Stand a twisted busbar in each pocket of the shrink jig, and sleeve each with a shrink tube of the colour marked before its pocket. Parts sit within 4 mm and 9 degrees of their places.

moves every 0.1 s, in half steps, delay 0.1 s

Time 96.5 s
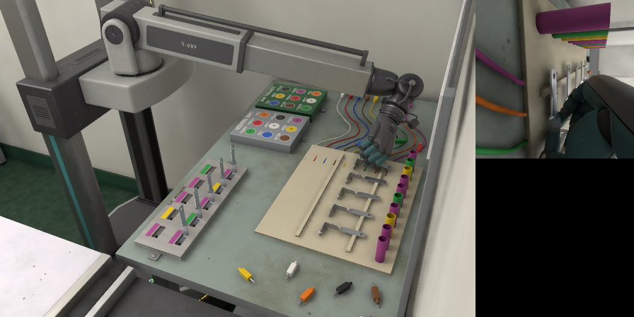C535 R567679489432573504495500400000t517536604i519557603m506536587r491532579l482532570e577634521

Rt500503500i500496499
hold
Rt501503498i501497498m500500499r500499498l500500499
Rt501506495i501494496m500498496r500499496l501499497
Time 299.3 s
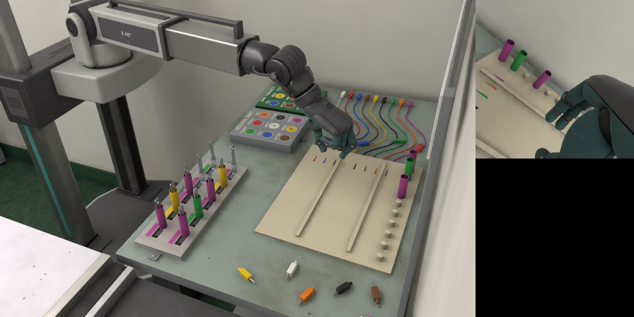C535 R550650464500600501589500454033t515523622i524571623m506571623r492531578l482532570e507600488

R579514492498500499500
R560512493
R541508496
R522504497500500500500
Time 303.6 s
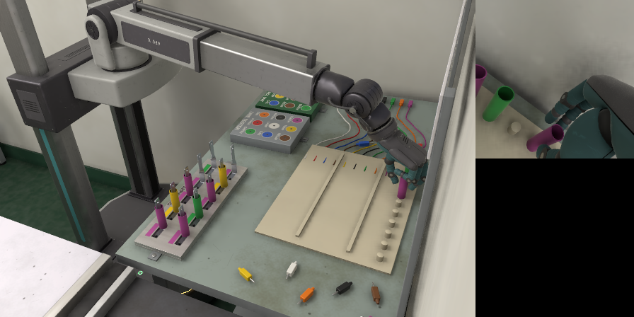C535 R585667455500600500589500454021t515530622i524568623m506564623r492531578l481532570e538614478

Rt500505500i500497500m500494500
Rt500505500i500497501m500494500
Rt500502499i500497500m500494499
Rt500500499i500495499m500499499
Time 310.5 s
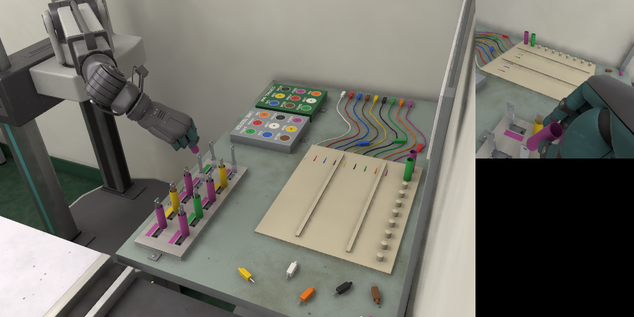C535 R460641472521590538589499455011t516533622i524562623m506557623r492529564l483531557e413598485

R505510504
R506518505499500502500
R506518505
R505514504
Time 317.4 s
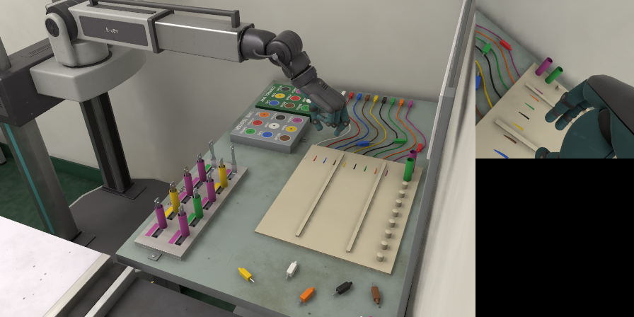C535 R551651491500600500589500455032t515524622i524571623m506571623r492531578l482532570e503600512

R579512512500502500500
R562510507
R542508504
R523504502
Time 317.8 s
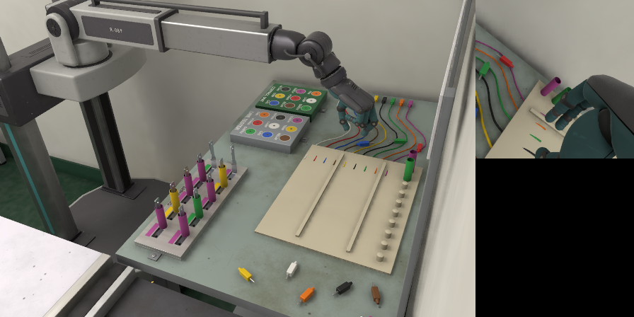C535 R566653493500600500589501454032t515524622i524571623m506571623r492531578l482532570e517602513

R509500502
hold
hold
hold
R501500498
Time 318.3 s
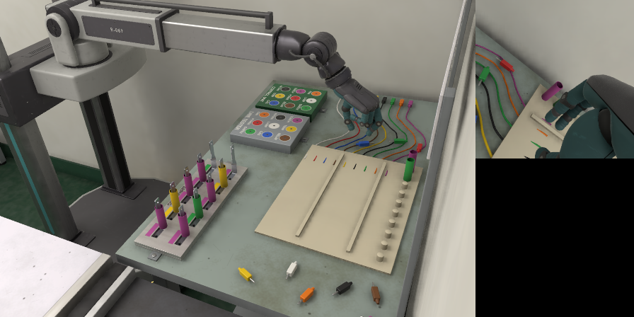C535 R567654494500600500589500454032t515524622i524571623m506571623r492531578l482532570e518602514

B504500500
B514500500
B528500500
B541501500
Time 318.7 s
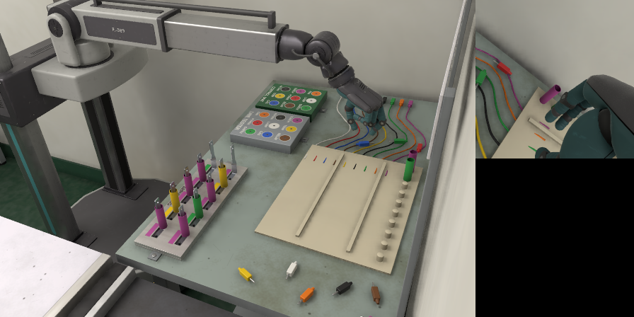C535 R574653490500600500589500454032t515524622i524571623m506571623r492531578l482532570e524603511

B548501500
B550500500
B546500501
B538501501
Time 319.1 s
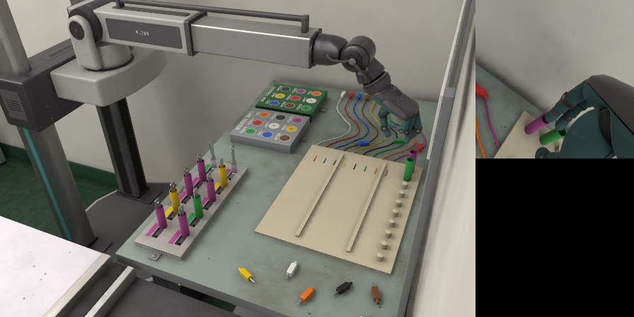C535 R592654481500600500589500454032t515524622i524571623m506571623r492531578l482532570e542602502

B526501500
hold
hold
hold
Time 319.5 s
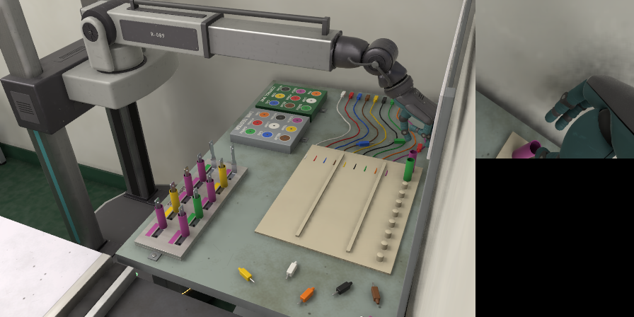C535 R597654479500600500589500454032t515524622i524571623m506571623r492531578l482532570e548602499

hold
hold
hold
hold
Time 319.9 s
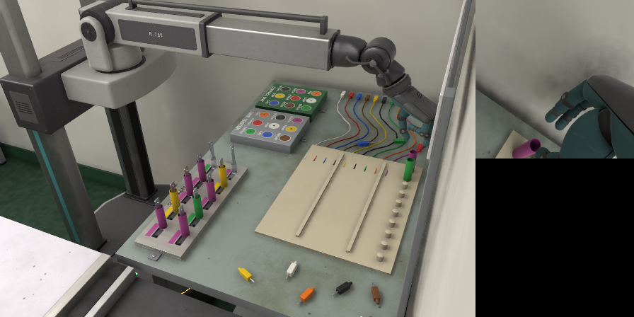C535 R597654479500600500589500454032t515524622i524571623m506571623r492531578l482532570e548602499

R498518499
R498538499
R498546496
R498546496
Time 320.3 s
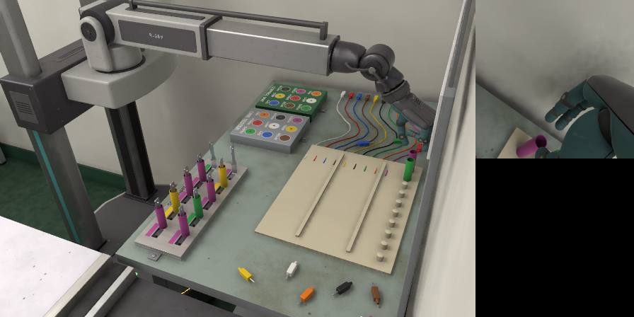C535 R597662479500600500589500454032t515524622i524571623m506571623r492531578l482532570e548608499

R500536497
R500526500
R500516500
R498508499
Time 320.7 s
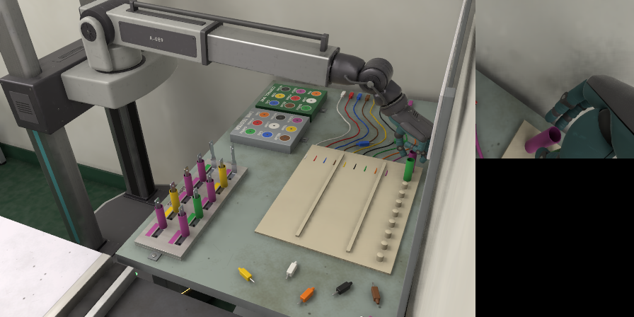C535 R597667479500600500589500454032t515524622i524571623m506571623r492531578l482532570e548614499

R498504499
hold
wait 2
Rt500503500i500496500m500496500
Rt500505500i500494500m500494500
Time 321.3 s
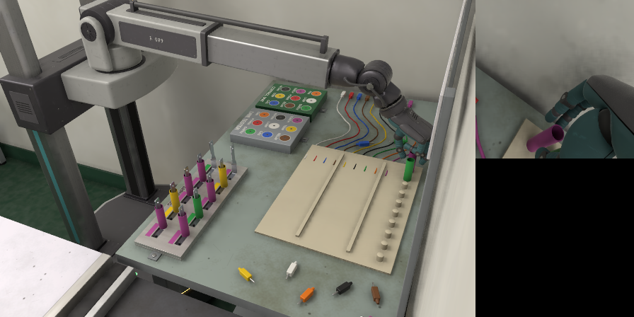C535 R597667479500600500589500454031t515524622i524571623m506571623r492531578l482532570e548614499

Ri500494500
Rt500504500i500494500m500494500
Rt500504500i500494499m500494500
Rt499504500i500494499m500494500
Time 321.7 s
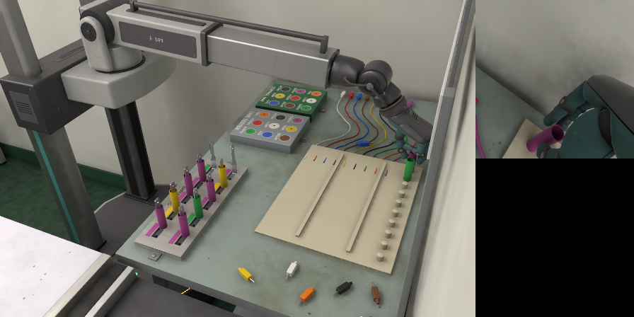C535 R597667479500600500589500454018t516530622i524563623m506563623r492531578l482532570e548614499

Rt499504500m500494500
Rt500499500i500501500m500499500
Rt501505498i499501500m500498498
Rt501510496i499498499m500496497r500499496l501499497
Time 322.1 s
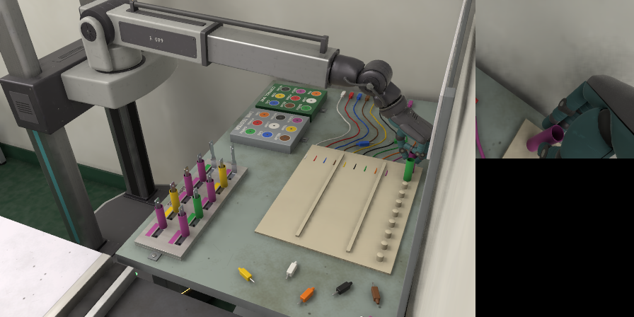C535 R597667479500600500589500454015t515530622i524560622m506560624r492531578l482532570e548614499

Rt501508498i499498500
Rt500505499m500497499r500499496l501499496
R501492498t500505499i499497500m500496499r500499496l501499496
R501478498t500507498i499496499r500499496
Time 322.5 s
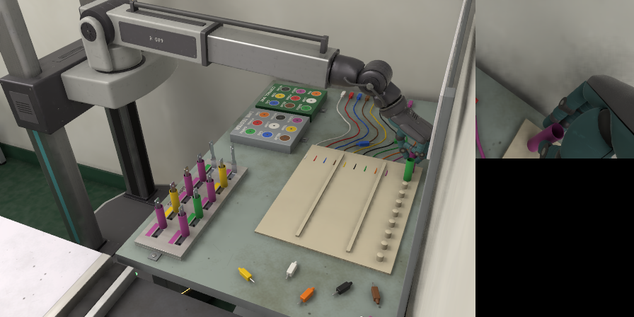C535 R597667479500600500589500454013t516532622i523561623m506560623r492530574l482531566e548614499

R494460501r500499496l501500496
R485444506i500497499r500499496l501500496
R472434511r500499496
R458430513r500499496l501500497
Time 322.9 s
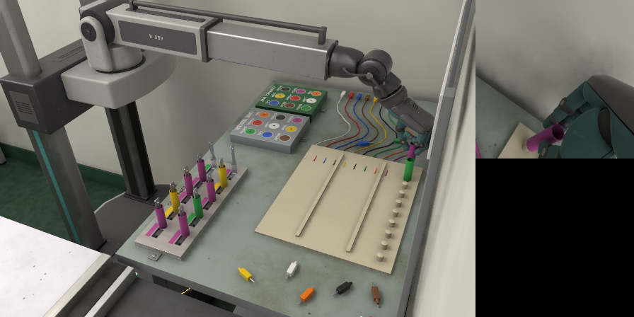C535 R594655480500600500589500454012t516532622i524560622m506559623r492529569l483531560e545604500

R441436508504500498500t500508498m500495498r500500496
R424448501508500496500t500509497l500501498
R412462491510500497500t500510496i499496499m500494497r500500497
R405472483511498496500t500511496i499495499
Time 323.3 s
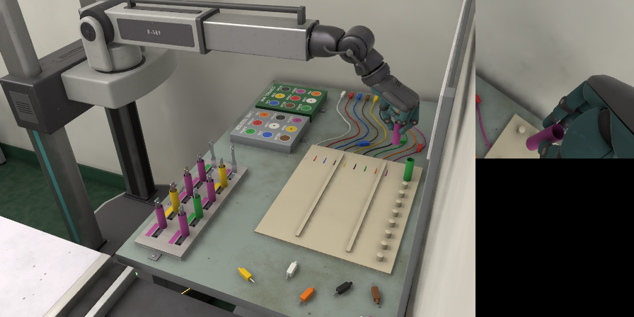C535 R581644481502600503589499454012t515533622i524561622m506559623r492528566l483531558e529594500

R400476480514498495500r500500497
R400478480514500495500t500510497
R400480480514500495500
R401482478514500495500
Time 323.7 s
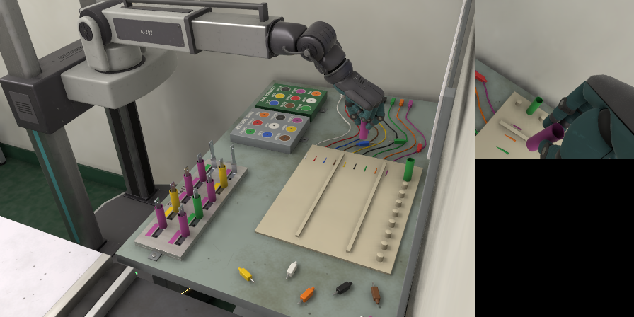C535 R559639477507599513589500454012t515533621i524560622m507559623r492528564l483531557e506591494

R398488478514500495500
R398492478511498496500
R398496478511498496500
R398500478514500495500
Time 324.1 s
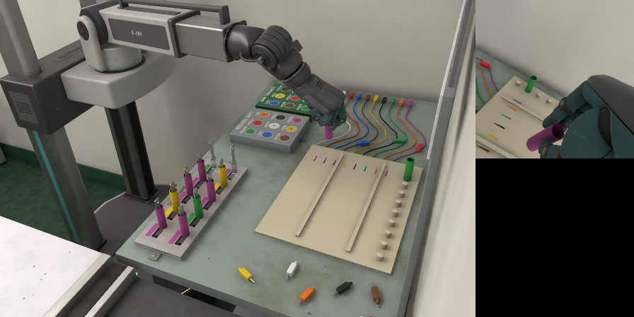C535 R534636473512597522589500455012t515533622i524560622m507559623r492528564l483531557e484590488

R400502480514500495500
R403502479514500495500
R413502482512498497500
R428502486510498497500
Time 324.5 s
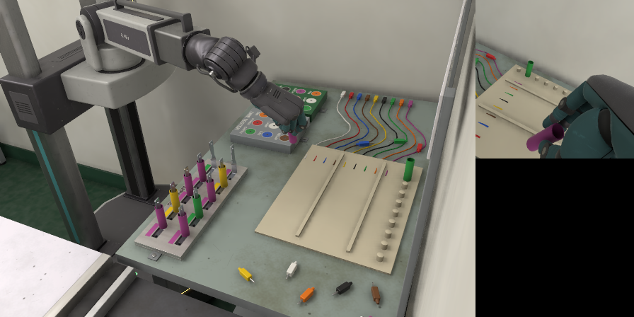C535 R515636469516594531589500455012t515533622i524560622m507559623r492528564l483531557e464592482

R448502489507500498500
R469502491t500508497i499496499m499495498
R484502495502500501500t500507498i499497500
R494502498502500501500t500506498m500496498
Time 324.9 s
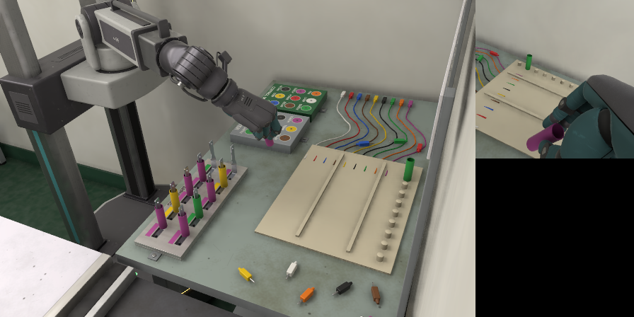C535 R505636467517592535589500455012t515533621i524560622m506559623r492528564l483531557e456593480

R501500498r499501499
hold
hold
B496500500
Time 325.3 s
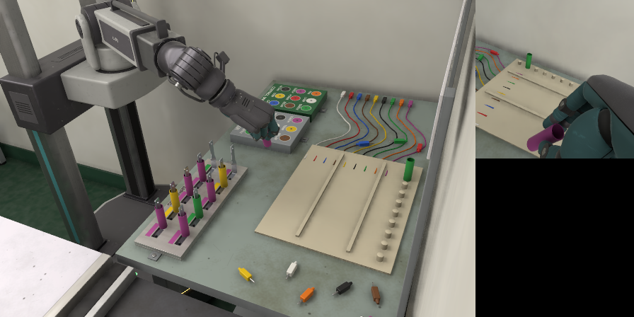C535 R505636467517592535589501455012t515532622i523560622m506559622r492529564l483531557e456592480

B483500500
B468500499
B456499499
B452499499
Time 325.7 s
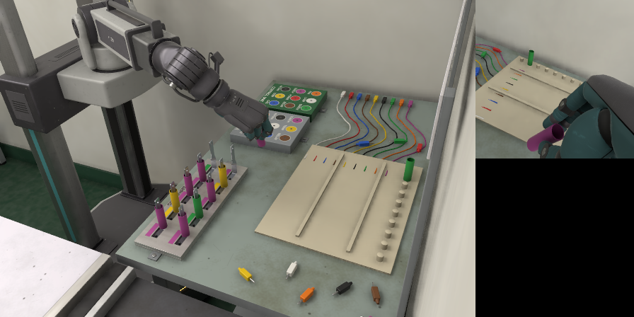C535 R496636471517592535589501455012t515532622i523560622m506559622r492529564l483531557e445592485

B456499499
B468500499
B484500499
hold
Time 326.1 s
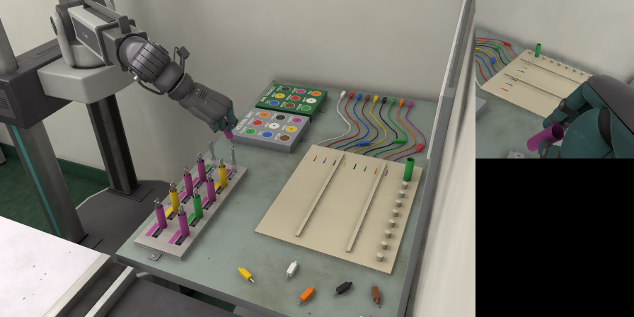C535 R480636479517592535589500455012t515532622i523560622m506559622r492529564l483531557e432593491

hold
hold
hold
hold
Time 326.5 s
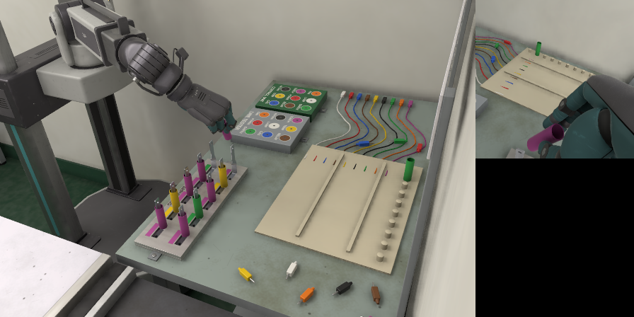C535 R481636478517592535589501455012t515532622i523560622m506559622r492529564l483531557e432592491

hold
hold
R503508500
R503518502
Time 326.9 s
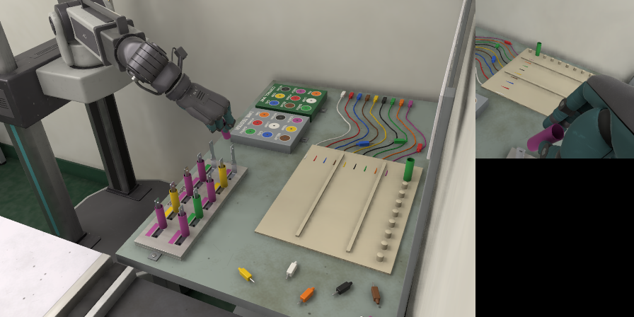C535 R480637478517592535589501455012t515532622i523560622m506559622r492529564l483531557e432593491

R505522504
R506520502498500499500
R504512501t500507498m499497499
R503506502
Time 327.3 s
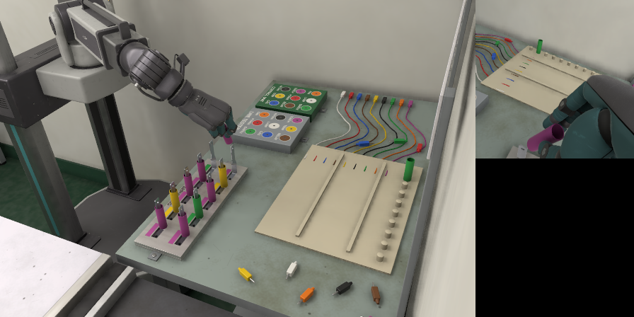C535 R481641479518592534589500455012t515532622i523560622m506559622r492529564l483531557e433596492

R502504501
hold
hold
hold
R503510502502498501500
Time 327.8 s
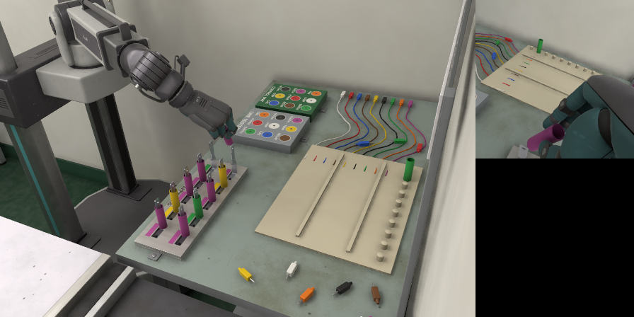C535 R481641479518592534589500455012t515533622i523560622m506559623r492529564l483531557e433597492

R505518506
R505518506
R503514502
R504508505
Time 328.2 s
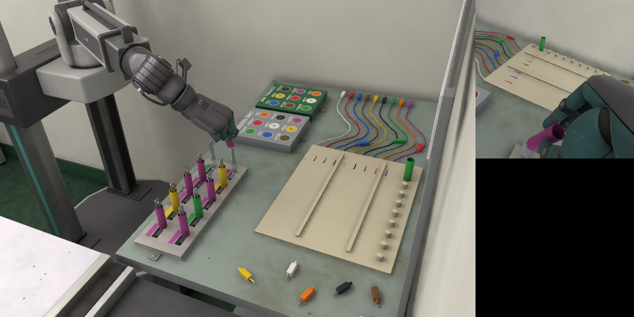C535 R482644481517592535590500455012t515533622i523560622m506559623r492529564l483531557e433600493

R506502509
R507500510499500502500
R507500510495500504500
R508500513484500508500
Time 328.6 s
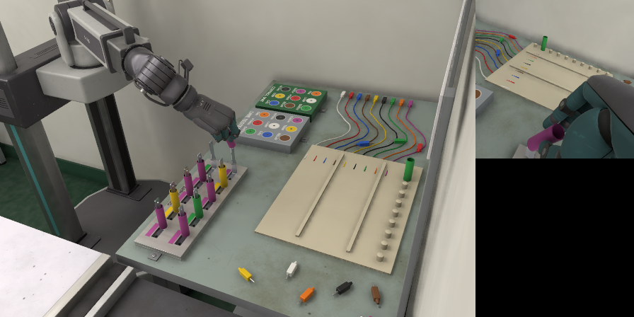C535 R483645483516593534590501456012t515533622i523560622m506559623r492529564l483531557e435599496

R508498516473500512500
R510500517469500514500
R509504514472500514500
R505504506482500507500
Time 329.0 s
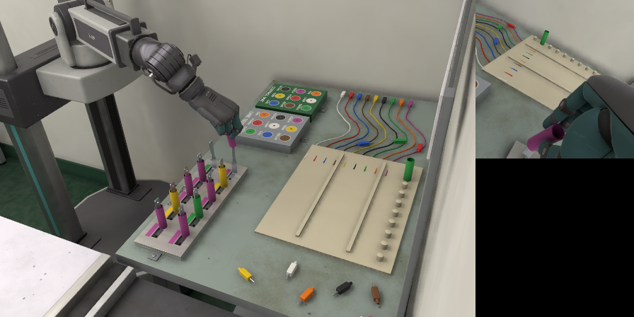C535 R484645485508598516590500455012t515533622i523560622m505559623r492529564l483531557e439597507

R502502501
hold
hold
R503508502494500505500
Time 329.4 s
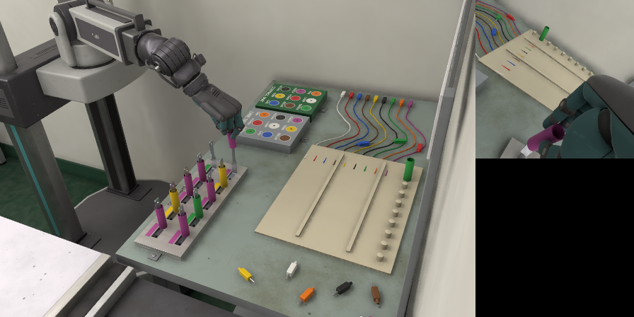C535 R484646486506599511590499455012t515533622i523560622m505559623r492529564l483531557e439597508

R504520505487500508500
R504532505485500506500
R503540502488500506500
R503544500
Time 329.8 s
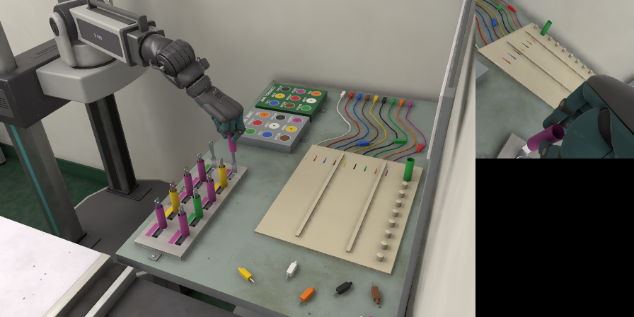C535 R485651487502600502590500455012t515533622i523560622m505559623r492529564l483531557e441601513

R501548498497500500500
R501546498
R500542500
R500532500
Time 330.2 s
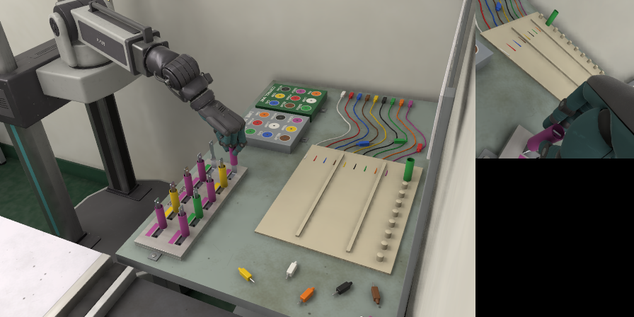C535 R485662487501600500590499456012t515533622i523560622m505559623r492529564l483531557e441609514

R501520498
hold
hold
hold
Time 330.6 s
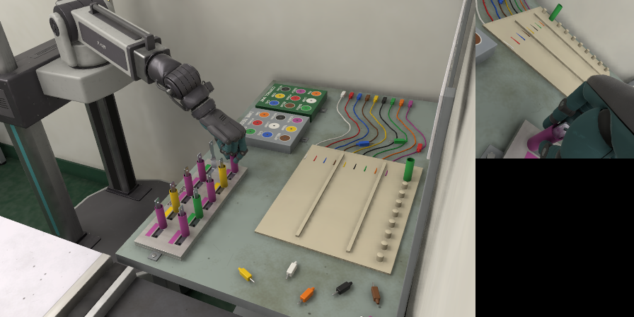C535 R485664486501600500590499455012t515533622i523560622m505559623r492529564l483531557e441612513

R501502498t500503499i500499500m500498500r500500499
Rt500499500i500499500m500499500r500500501
Ri500501500m500501500r499500500
R500498500r500500499
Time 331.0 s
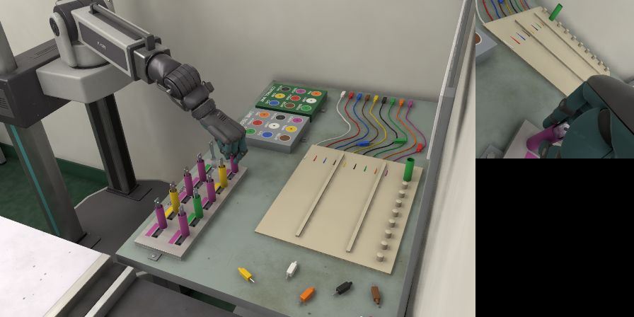C535 R485665486501600500590499455014t515531622i523560622m505560623r492529565l483531557e441612513

R500492500t500499500i500502501m500502500r500500499
R501484498
R501464498t500495500i500506500m500506500r500500501l500500501
R506446499t500493500i500509500m500509500r500500503l499501504
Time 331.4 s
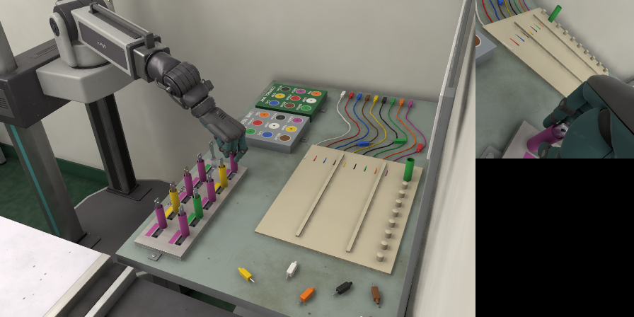C535 R485660486501600500590499455019t515529622i523563623m506563623r492529565l483531557e441608514

R524440498i500508500r499501509l500500506
R548446496t500497500m501505500l500500509
R576466495r500501506l500500506
R596486495r500501503l500501504
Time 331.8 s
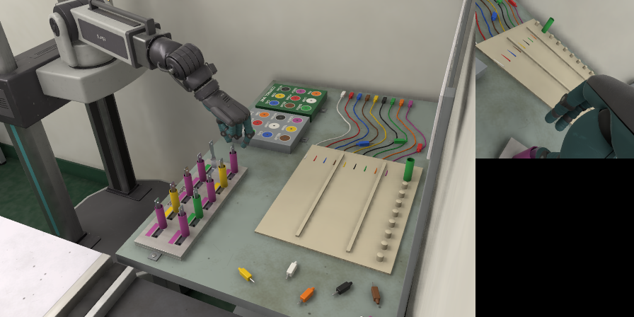C535 R494649486500600500590500455032t515524622i523571623m506571623r491530574l482531566e450599512

R605496493r500501503l500501502
R608498493500502500500r500501503l500501502
R609498494
R609498494l500500503
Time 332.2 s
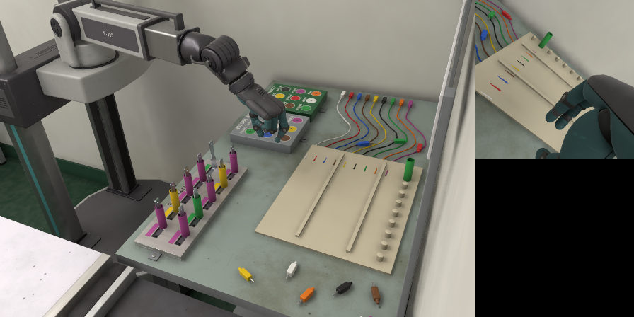C535 R515649485500600500589500455033t515524622i524571623m506571623r492531577l482533568e472598509

R608500493
R606500495
R606504495
R605508493
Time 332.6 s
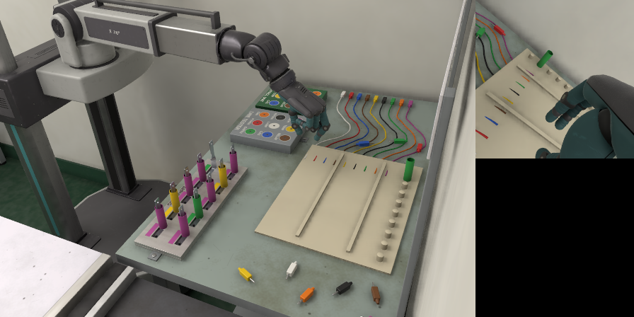C535 R541649484499600500589501455033t515524622i524571623m506571623r492531578l482532570e494598506

R603514492
R598516493
R584516495
R565514496
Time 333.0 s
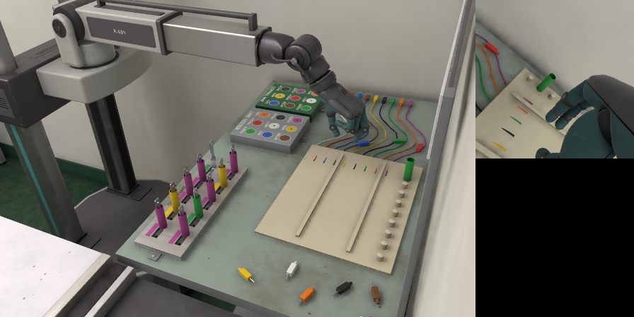C535 R561651483499600500589501455033t515524622i524571623m506571623r492531578l482532570e515601504

R544510498
R524506498
R510502497
hold
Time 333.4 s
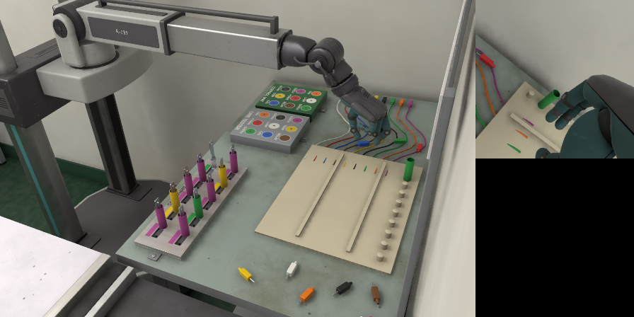C535 R569654483500600500589500455033t515524622i524571623m506571623r492531578l482532570e521602504

R498498499500502500500
hold
hold
R501500498
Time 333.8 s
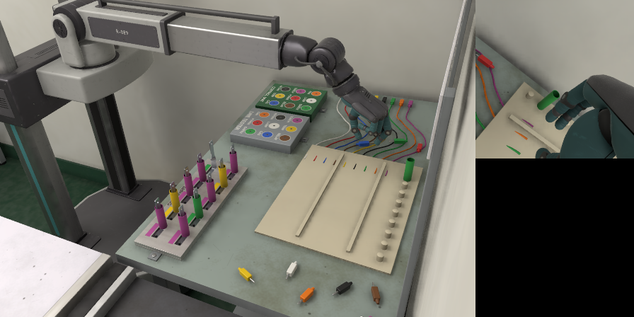C535 R569653483500600500589500454033t515524622i524571623m506571623r492531578l482532570e521602504

hold
B504500500
B515500500
B529500500
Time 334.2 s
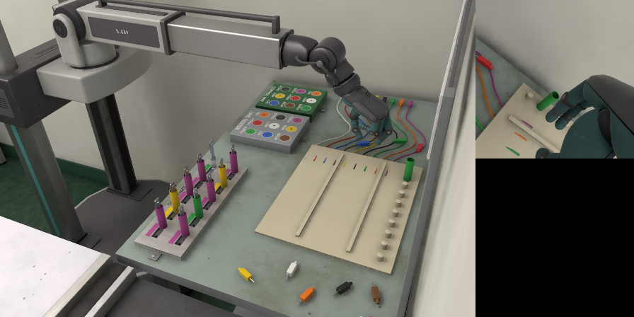C535 R571653482500600500589500454033t515524622i524571623m506571623r492531578l482532570e523602502

B541501500
B546501500
B543500500
B534500500
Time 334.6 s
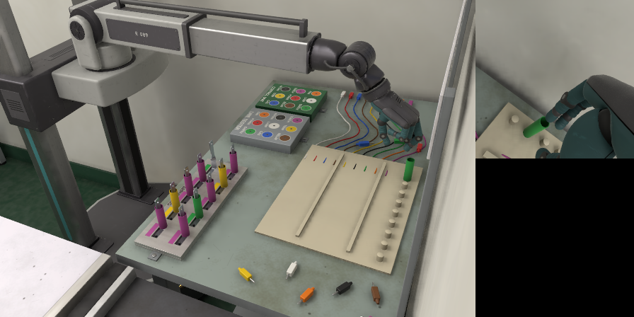C535 R591654472499600500589500454033t515524622i524571623m506571623r492531578l482532570e540602494

B520500500
hold
hold
hold
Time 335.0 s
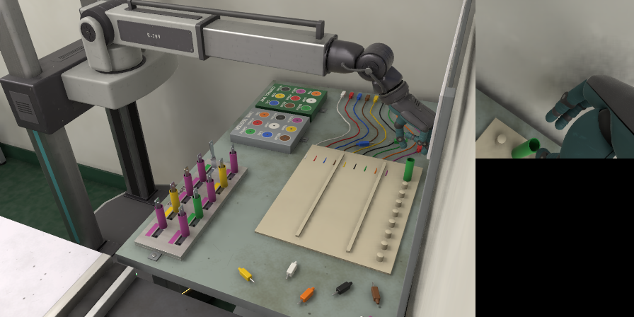C535 R593653471500600500589500454033t515524622i524571623m506571623r492531578l482532570e544602492

hold
hold
hold
hold
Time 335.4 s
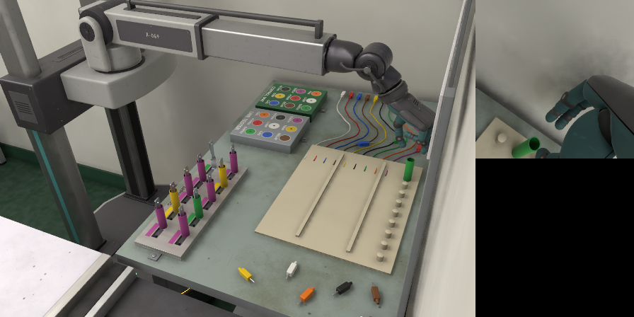C535 R593653471500600500589500454033t515524622i524571623m506571623r492531578l482532570e544602492

R500520500
R501540498
R501550498
R500550497
